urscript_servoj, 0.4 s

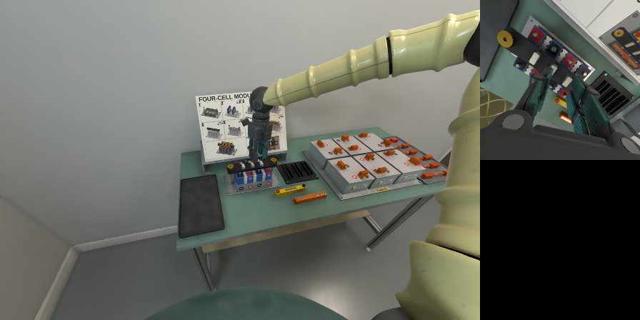R joints 135 35 40 111 -60 -62 28, 693 -181 166, 0 -1 -100, 40 -92 0, 36. Torso joints 620. Base. Camera 134 -14 627, 75 -12 -65, -16 -99 0
servoj([2.3509, 0.6096, 0.6976, 1.9306, -1.0505, -1.0880, 0.4923])
rq_move(173)
set_torso([0.620])
set_base([0.000, 0.000, 0.0000])

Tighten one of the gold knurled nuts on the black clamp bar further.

servoj([2.2896, 0.7226, 0.7923, 1.9286, -1.1517, -1.1947, -0.3138])
